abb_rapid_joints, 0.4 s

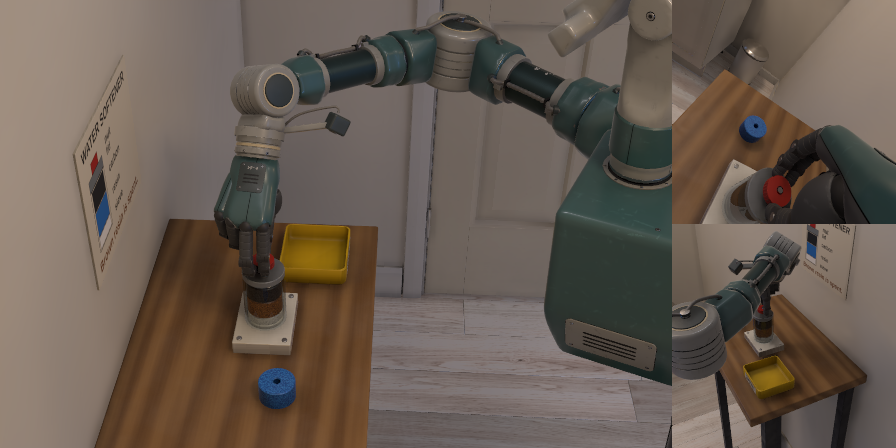R joints 94 21 -85 86 117 -69 -47, 519 100 125, 2 -1 -100, -30 95 -1, 24, tips 14 27 124, 23 66 126, 6 66 125, -10 43 56, -22 42 51. Torso joints 634. Base. Camera -74 1007 985, 38 -71 -60, -88 -47 0
MoveAbsJ [93.6,21.5,-85.4,86.0,116.8,-68.9,-46.6], vmax, fine, tool0;
g_MoveTo 23.8;
Set_thumb [14.4,27.1,124.2];
Set_index [23.4,66.2,125.9];
Set_middle [5.6,65.7,125.1];
Set_ring [-10.1,43.1,56.0];
Set_little [-21.8,41.6,51.1];
Set_torso [633.7];
Set_base [0.0,0.0,0.0];

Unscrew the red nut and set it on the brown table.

MoveAbsJ [91.9,5.2,-82.6,61.4,124.1,-102.7,-95.2], vmax, fine, tool0;
g_MoveTo 8.7;
Set_thumb [17.0,36.8,121.9];
Set_index [22.3,57.7,124.0];
Set_middle [6.2,62.9,124.1];
Set_ring [-10.2,43.4,55.8];
Set_little [-21.1,40.7,51.8];
Set_torso [635.1];
Set_base [-0.1,-0.2,0.0];
